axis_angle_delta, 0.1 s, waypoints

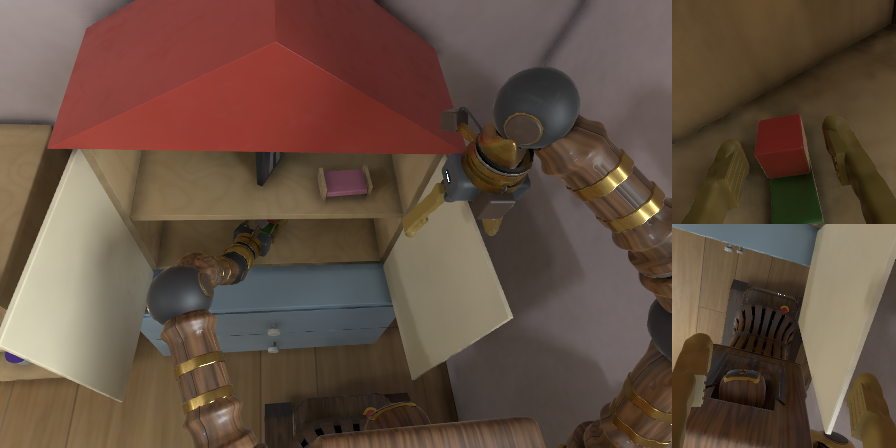R 364 -32 1042, 0 0 -100, 0 -100 0, 100. L 671 207 556, 84 -42 -34, -44 -90 1, 58. Camera 100 211 1500, 50 -16 -85, -9 -99 13

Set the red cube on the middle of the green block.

right position: 0.0 0.0 0.1; rotation: 0.40 -0.92 0.00 0.1
left position: -1.9 1.0 0.8; rotation: 0.17 0.42 -0.89 0.5
